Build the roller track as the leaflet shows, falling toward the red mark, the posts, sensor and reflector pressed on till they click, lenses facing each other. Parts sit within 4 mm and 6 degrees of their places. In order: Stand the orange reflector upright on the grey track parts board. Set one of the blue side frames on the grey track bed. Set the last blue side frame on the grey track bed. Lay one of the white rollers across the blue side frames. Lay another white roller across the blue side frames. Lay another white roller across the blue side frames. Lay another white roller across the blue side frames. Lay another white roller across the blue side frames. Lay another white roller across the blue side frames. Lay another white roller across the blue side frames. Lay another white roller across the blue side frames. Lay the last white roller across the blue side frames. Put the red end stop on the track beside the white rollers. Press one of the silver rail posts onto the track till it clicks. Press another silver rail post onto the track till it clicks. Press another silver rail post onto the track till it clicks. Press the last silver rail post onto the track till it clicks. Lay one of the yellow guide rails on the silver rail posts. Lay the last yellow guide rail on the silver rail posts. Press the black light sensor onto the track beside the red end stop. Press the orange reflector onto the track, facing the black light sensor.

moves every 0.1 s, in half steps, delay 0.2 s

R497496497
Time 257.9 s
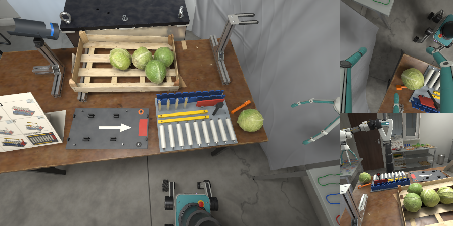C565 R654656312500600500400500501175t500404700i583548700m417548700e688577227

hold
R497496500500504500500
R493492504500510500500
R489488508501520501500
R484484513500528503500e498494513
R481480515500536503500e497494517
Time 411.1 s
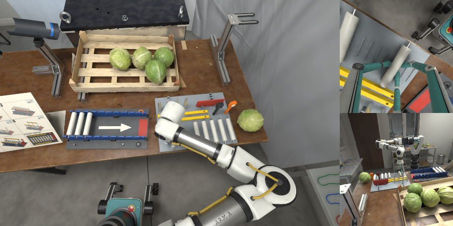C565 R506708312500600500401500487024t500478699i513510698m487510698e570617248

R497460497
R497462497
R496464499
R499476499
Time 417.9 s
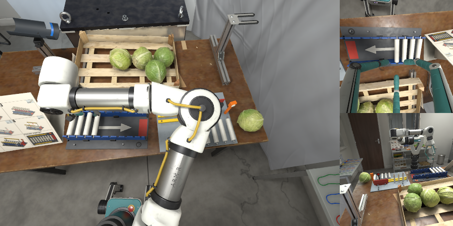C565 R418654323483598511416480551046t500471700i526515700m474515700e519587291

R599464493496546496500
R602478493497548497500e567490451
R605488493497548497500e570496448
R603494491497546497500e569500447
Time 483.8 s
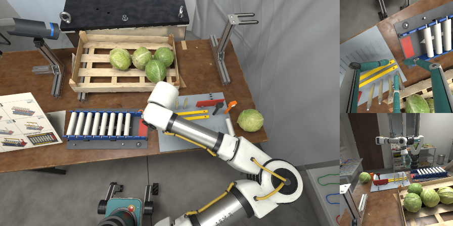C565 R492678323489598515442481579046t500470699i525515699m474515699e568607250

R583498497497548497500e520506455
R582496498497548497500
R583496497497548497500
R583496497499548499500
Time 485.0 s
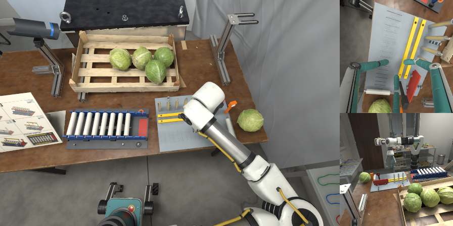C565 R537678323503599513523486596046t500470699i525515699m474515699e576613230

R585498498499548499500
R585498498497548500500
R585498498497548500500
R583500497499548501500
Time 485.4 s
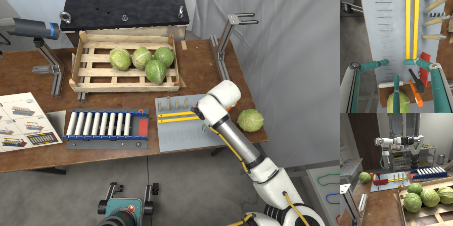C565 R550678323506599511546488588046t500470699i525515699m474515699e577613228

R582504498499548501500
R583508497499548501500
R582516498499548501500
R582522498500548500500
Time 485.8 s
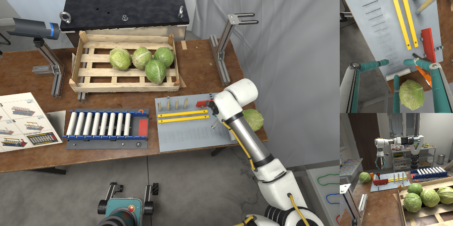C565 R565678322507599507569490571046t500470699i525515699m474515699e577614226

R576530498500548500500
R571538498500548500500
R562550498499548501500e498500513
R551556498500546500500
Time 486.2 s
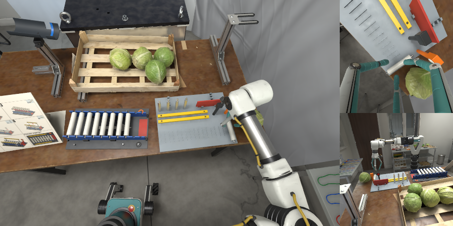C565 R579682322507600504587491549046t500470699i525515699m474515699e577615226

R535554499500540500500
R521550499500532500500
R511544497500522500500
R504538499500514500500
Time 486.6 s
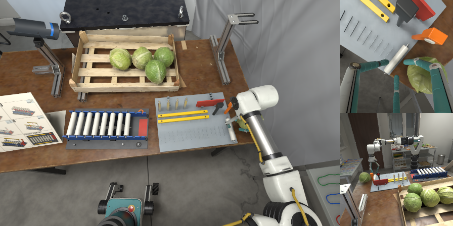C565 R589693322507600501597493521046t500470699i525515699m474515699e577616229

R501526496501508499500
hold
hold
hold
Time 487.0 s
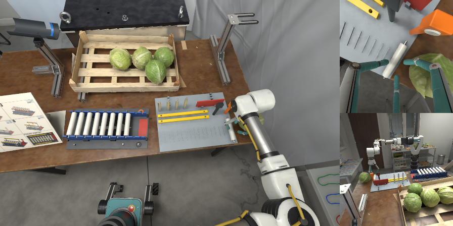C565 R591699322507600500599493513046t500470699i525515699m474515699e577617229

hold
hold
hold
R496494499
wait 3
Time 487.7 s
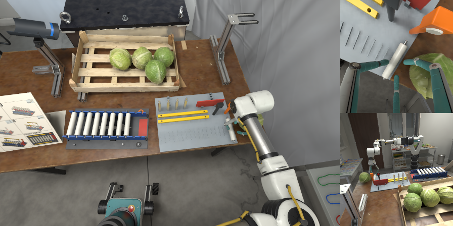C565 R591699322508600501599492513046t500470699i525515699m474515699e577617229

hold
R497516500
R497534500501500501500
R497544500
R497538500
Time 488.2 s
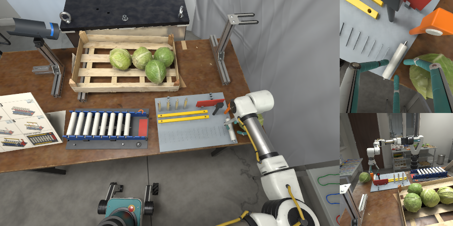C565 R590701322507600501599493513046t500470699i525515699m474515699e576617229

R497524500
hold
R497502497
Rt500503500i498499500m502498500
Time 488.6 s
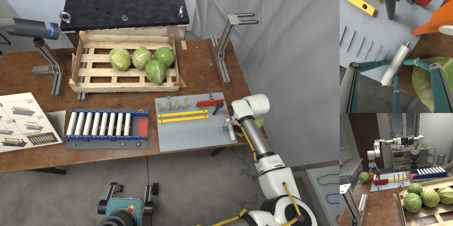C565 R590707322507600501599493512046t500470699i525515699m474515699e576618230

Rt500508500i493496500m507495500
Rt500503500i499499500m501499500
Rt500505499i494497499m507496499
Rt500508498i490494497m510494497
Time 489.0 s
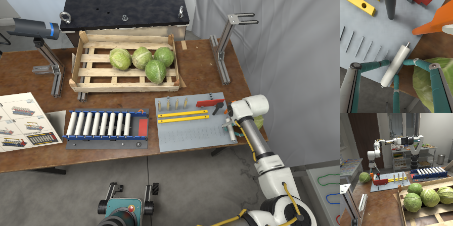C565 R590707322507600501599493512040t500474699i523513699m477513699e576618230

hold
Rt500508498i493495498m507495498
hold
hold
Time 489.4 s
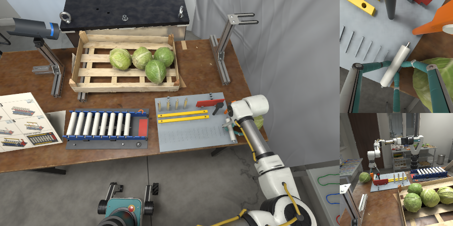C565 R590708322507600501599493512027t500477699i515511698m485511698e576618230

hold
R499484499
R499472499
R497464500
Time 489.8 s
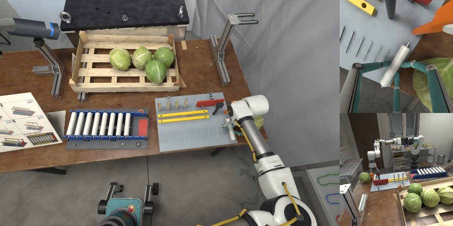C565 R590708322507600501599493512026t500477699i514511698m486510698e576618230

R496460499
R497460497
R497464497
R497474497
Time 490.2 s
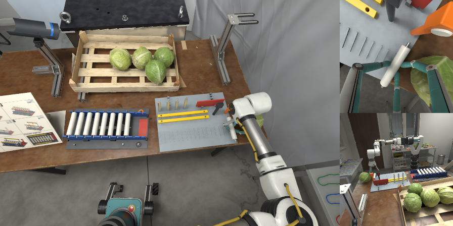C565 R590701323507600502599493513026t500477699i514511698m486511698e577617229

R499486499
hold
hold
hold
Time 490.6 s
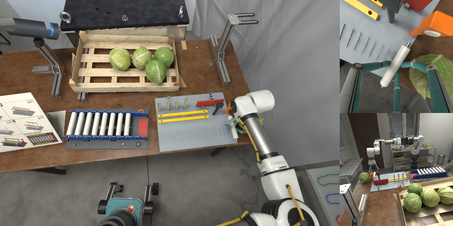C565 R590699323507600501599493512026t500477699i514511698m486511698e577617229

R497480497500496500500
R497462497500492500500
R496446499500486500500
R494440497499480499500
R493436499499476499500
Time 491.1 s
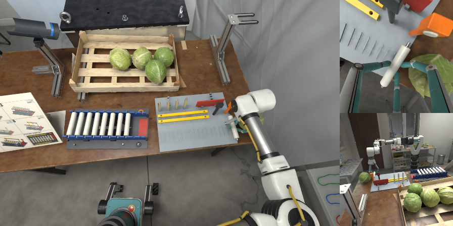C565 R590697322507600501599493514026t500477699i514511698m486511698e577617229

R492434497500472497500
R489430497500470497500e501484499
R486426497500468497500
R482416498500464497500
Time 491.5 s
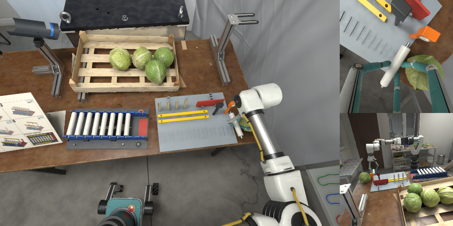C565 R590687322507600502596493527026t500477699i514511698m486511698e577615228

R476406498501460499500
R466400497501454499500
R458398497501452499500
R446402497500452497500
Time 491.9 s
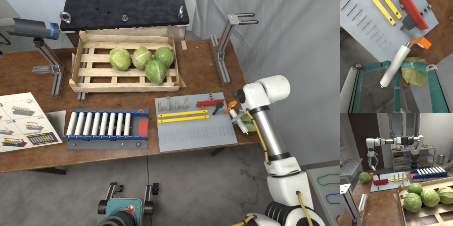C565 R587673323508600504588491546026t500477699i514511698m486511698e577613227

R435408499500452497500
R422420498501452499500
R414432498501452499500e494480508
R404448496501452499500e496482510
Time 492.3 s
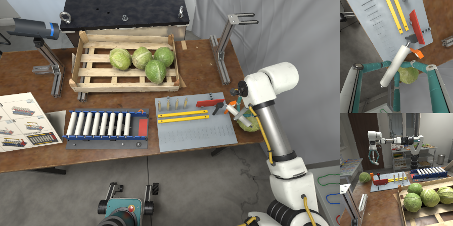C565 R579657323508599508571489569026t500477699i514511698m486511698e576610228

R397460497501452499500e494480511
R391476497500452500500
R391486497500452500500
R391494497503452500500
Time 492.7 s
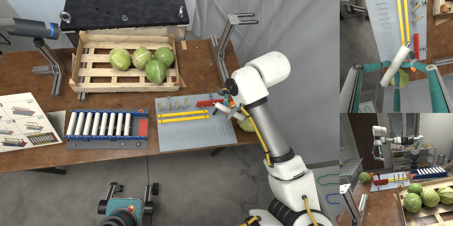C565 R561647323506599511546487588026t500477699i514511698m486511698e575606230

R391496497503452500500
R391498497503452500500
R390496499501452501500
R390496499501450501500
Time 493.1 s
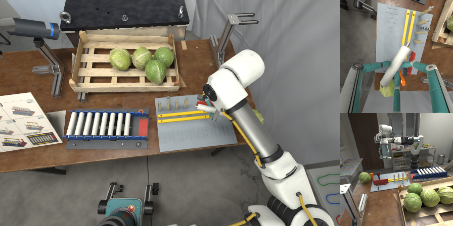C565 R545646323504599513522486596026t500477699i514511698m486511698e575605233

R391498497501450501500e488482525
R391498497503452503500
R391498497503452503500
R390496499503452503500
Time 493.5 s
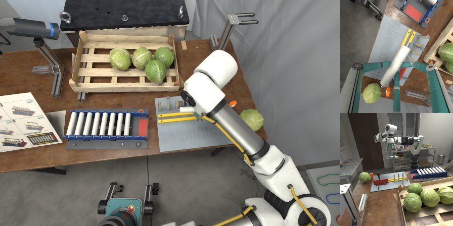C565 R526646323500599515493485599026t500477699i514511698m486511698e572602238

R390498499503452503500
R390496499504452501500
R390498499504452501500e473482546
R390500499501450501500e471482548
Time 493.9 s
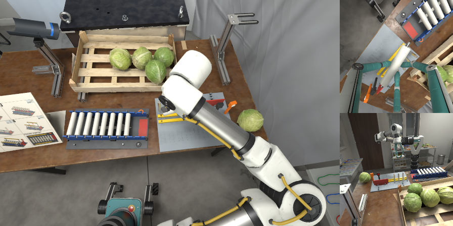C565 R508646323494599516466483593026t500477699i514511698m486511698e569599245

R390504499501450501500e470486549
R393512499503452503500e468494551
R395524499503452503500e470502549
R404538499501452504500e471506545
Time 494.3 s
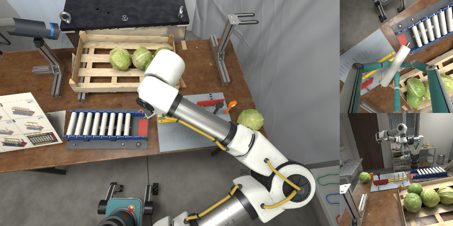C565 R489647324490598515441482579026t500477699i514511698m486510698e563595254

R409552499501452504500
R421568499501452504500
R431578501503452503500
R443588499503452503500
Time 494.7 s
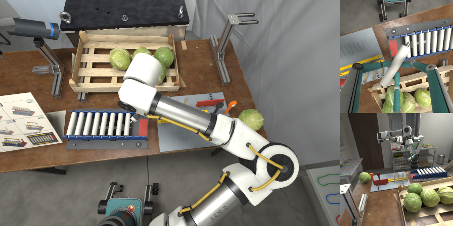C565 R472653324484598512422480559026t500477699i514511698m486511698e557595263

R455594499501450504500
R465600498501450504500e493552521
R475602500501452504500e494552517
R482600498503454503500e494548514
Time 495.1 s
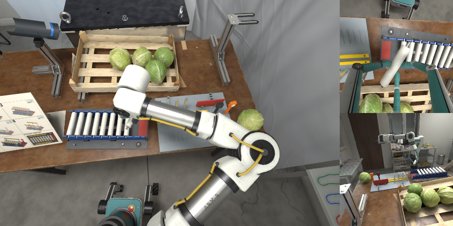C565 R461668324480598507408478534026t500477699i514511698m486511698e553602270

R487594498501458501500
R492580500501468501500
R496562499501480501500
R497538497501490501500
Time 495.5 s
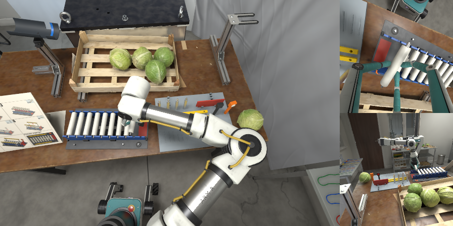C565 R457685324477597502403477507026t500477699i514511698m486510698e552610274

hold
hold
hold
hold
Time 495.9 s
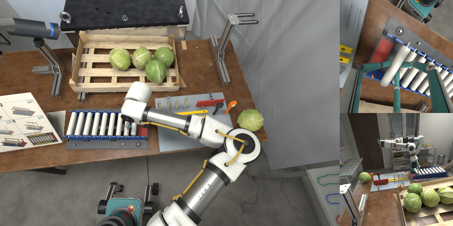C565 R457694323476597500403476498026t500477699i514511698m486510698e551615275

R496500501500498500500
R496506504
R497514503
R497522500
R499526499
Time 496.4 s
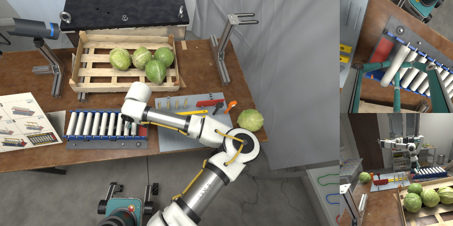C565 R457695324476597500403476497026t500477699i514511698m486510698e551615275

R497526497
R499518499
hold
hold
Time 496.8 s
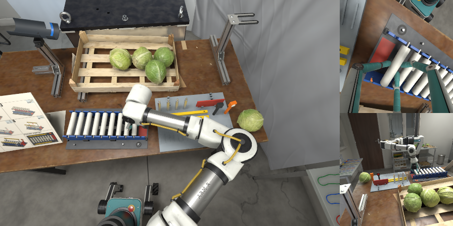C565 R457699324476597499403476497026t500477699i514511698m486510698e551617275

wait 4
R499498499
hold
hold
R499500499t500506499i497496499m503496499
Rt500501499i503499500m498499500
Rt500496500i508502501m492502501
Rt500494501i510503502m490503502
Rt500495501i509503502m491503501
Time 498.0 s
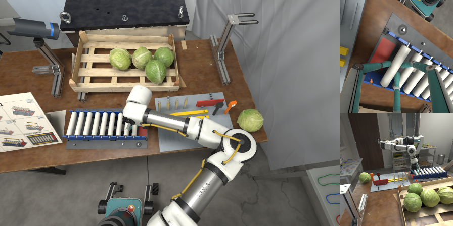C565 R457700324476597500403476497026t500477699i515511698m485511698e551618275

Ri504502501
R497486497m499501500
R497464497
R499440499500504500500t500506500i495497500m505498500e501470496
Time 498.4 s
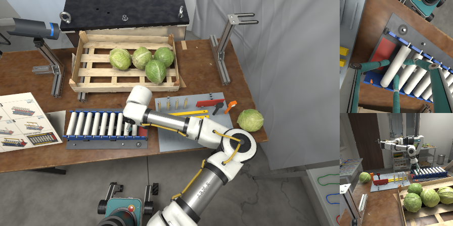C565 R457701324476597499403476497044t500471700i525514700m475514699e551618275

R503422500500510497500t500511500i490494500m510495500e504460493
R516406504499520496500t500505499i493496499m506496499e511452486
R534392509500532494500t500516495i480488493m520488493e519452476
R559392518499540493500t500503500i498499500m502499500e527454465
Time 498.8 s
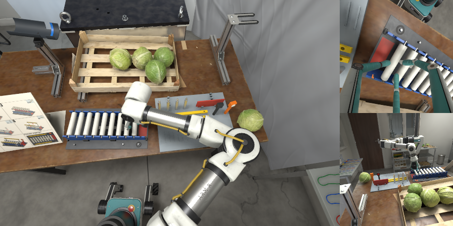C565 R457691324476597500403476501028t500480700i518510700m482511699e552612274

R583404525499544493500t500508498i490495497m509495497e529458458
R601426532497546491500t500495503i508505504m493504504
R616448538497546491500t500496502i506503502
R624468541497546491500
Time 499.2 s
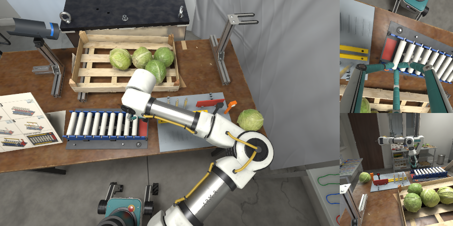C565 R466675327480598505404479520011t500487698i509505697m490506697e555606270

R628480543497546491500
R628490543496546493500
R630494541496546493500e519502473
R631498543494546491500e516498476
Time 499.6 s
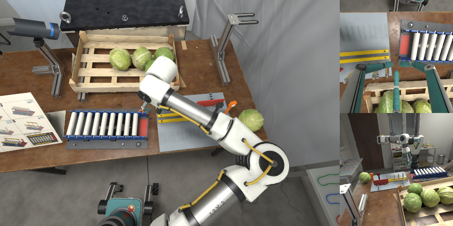C565 R490668336486599508414484549021t500483700i515508699m486508700e561604261

R630496544494546491500
R630496544496548493500
R630496544496548493500
R630500544496548493500
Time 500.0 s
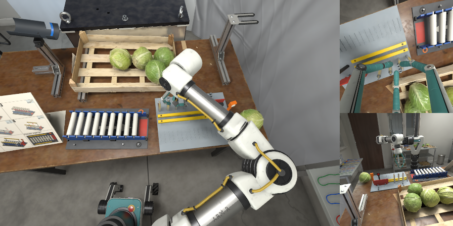C565 R510668343491599507428489568021t500483700i515508699m486508700e563604258

R628506543494546494500
R625516542494546494500e488506520
R625528542494546494500e483506528
R613542538494544494500e478510535
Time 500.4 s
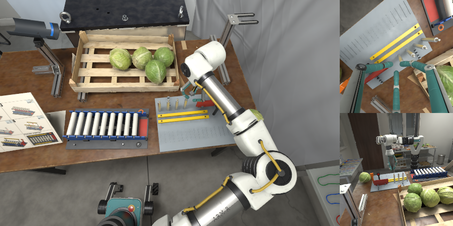C565 R536669351496600505452494588021t500483700i515508699m486508700e563606259

R592554531494540494500e478518532
R565560521496534496500e481520529
R541558513497526497500e484522527
R524552507499518499500
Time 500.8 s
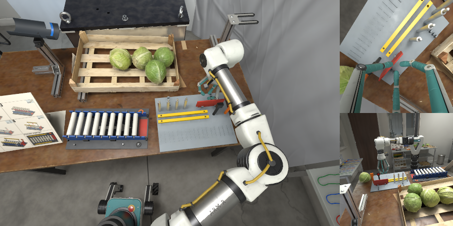C565 R555677358499600501476498597021t500483700i515508699m486508700e560607264

R511544503499512499500
R503534500
hold
R497506497501502499500
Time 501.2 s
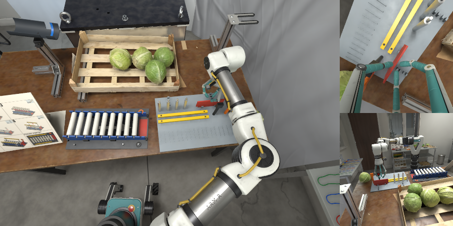C565 R559687359500600500486500599021t500483700i515508699m486508700e558610266

hold
hold
hold
hold
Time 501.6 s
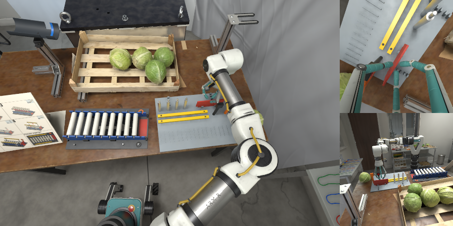C565 R559688359500600500487500599021t500483700i515508699m486508700e559611266

hold
hold
R497494497
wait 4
R497518497
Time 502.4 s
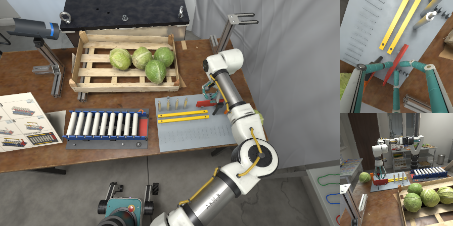C565 R559688359500600500488500599021t500483700i515508699m486508700e559611266

R496536499t500502500i498499500m501499500
R496548499500498500500t500505499i495497499m506496498
R496542501t500502500i498499500m501499500
R496528499
hold
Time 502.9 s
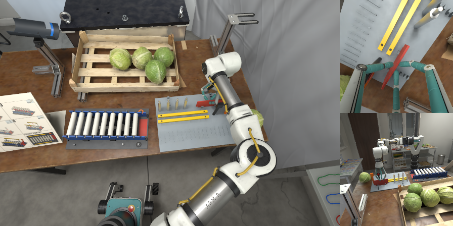C565 R559694359500600500487500599014t500486699i512507699m489506699e558614267

hold
Rt500503500i498499500m503499500
Rt500504499i496498499m505498498
Rt500514495i482490493m518490493
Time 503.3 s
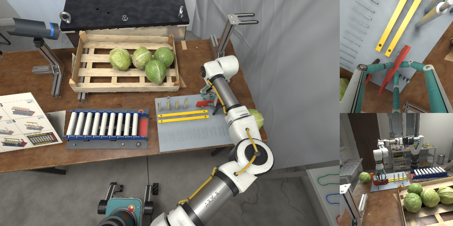C565 R559697360500600500487500599016t500486700i513507699m487507700e558615267

Rt500502500i498499500m502499500
Rt500509497i494495497m507494497
Rt500519492i484488491m517487491
Rt500528487i472481484m528481483
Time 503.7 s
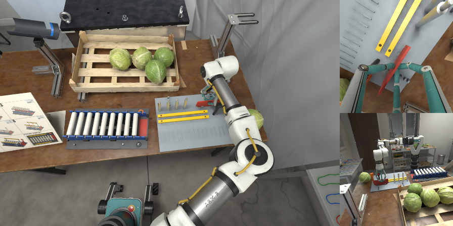C565 R559697360500600500487500599004t500489699i506505698m495505698e558615267

Rt500532484i468478480m533477479
Ri468477480m533476479
hold
Ri468476479m532475478
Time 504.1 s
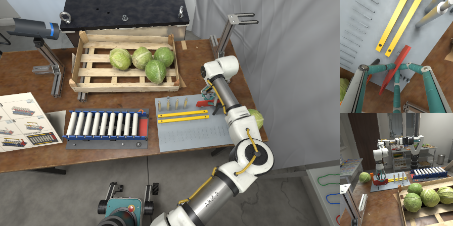C565 R559697360500600500487500599001t500492698i504505697m496505697e558615267

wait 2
R499482499
R499470499i469475479m532474478
R497458497
R497456497
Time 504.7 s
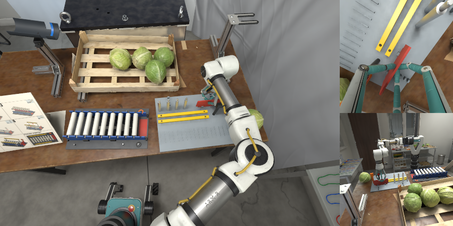C565 R559696360500600500487500599000t500492697i504504697m497504697e558614267

R497456497
R497460497i470475480m531474479
R497472497
hold
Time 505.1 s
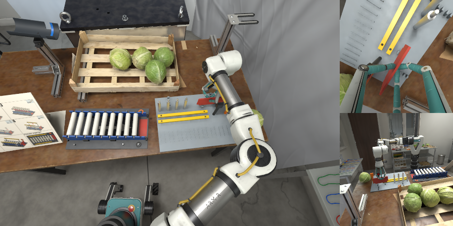C565 R559689360500600500487500599000t500491697i504504697m497504697e559612266

hold
hold
R497478497500498500500m530474479e494490506
R496458496500494500500e494482506
R489434494500486500500e494476503
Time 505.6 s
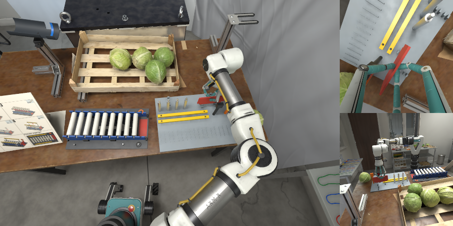C565 R559687360500600500487500599000t500491698i504504697m497504697e559611266

R480416491500476500500i471475481m529474479e494472503
R463402483500466500500e499470496
R444394474500460500500e502468490
R420404464499456499500e502466490
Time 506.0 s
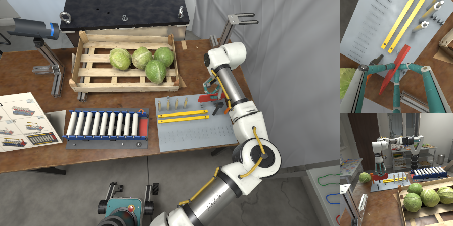C565 R558678359500600500480500598000t500491698i504503697m497503697e558607266

R401420459499456499500i472475481m529474480
R387442453499454499500
R380460449499456501500
R378476446499456501500
